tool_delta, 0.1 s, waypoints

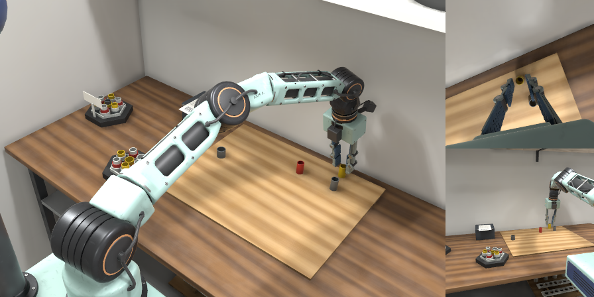R 345 848 1065, 17 97 15, 68 0 -74, 32. Base. Camera 907, 1 60 80, 100 -1 0

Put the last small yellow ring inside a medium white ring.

R500500500500499500484 B500500500
